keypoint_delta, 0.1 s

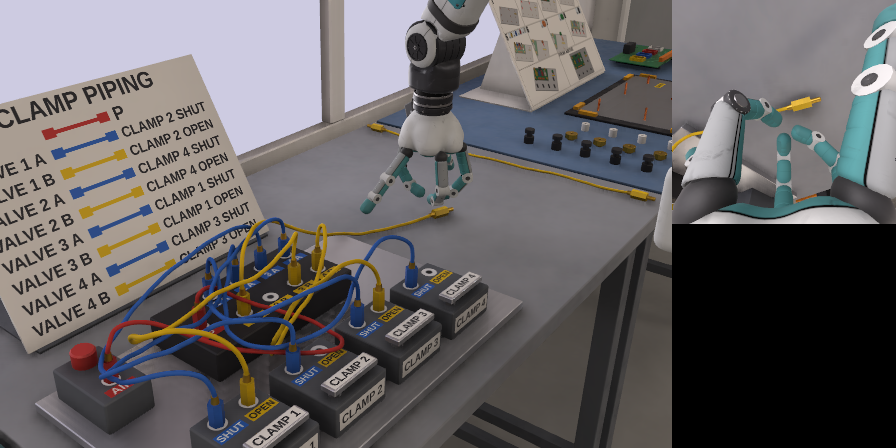R 144 518 1121, 1 100 0, 75 -1 -66, 18, tips 0 -17 133, 113 -37 129, 10 14 133, -10 14 133, -113 -37 129. Base. Camera 558, 0 45 89, 100 1 0

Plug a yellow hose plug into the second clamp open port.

R500503500497500503503500497t500499500i499500500m500500499r500500499l501500501 B500500500
